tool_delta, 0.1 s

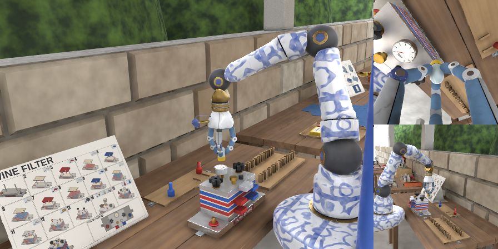R 97 440 1169, -1 100 2, 22 -1 97, 17, tips 0 -14 145, 15 9 146, -15 9 146. Base. Camera 630, -1 28 96, 100 5 0

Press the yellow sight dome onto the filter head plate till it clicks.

R473474490500499494508t500528482i464479469m535479470 B500500500
